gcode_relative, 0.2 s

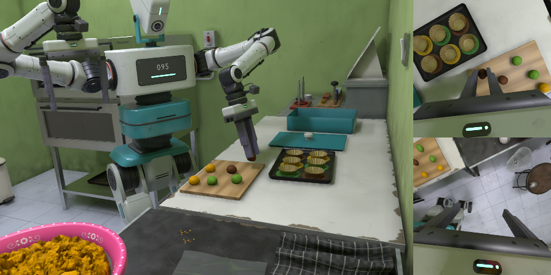R 358 -362 293, 0 0 -100, 0 -100 0, 128. L 505 115 69, 28 7 -96, 26 -97 0, 27. Base. Camera 1327 -592 438, -81 52 -28, 56 83 -7

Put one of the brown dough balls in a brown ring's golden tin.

T2 G91 G1 X6.6 Y4.5 Z21.9 A0.0 B0.0 C0.0 S25.2
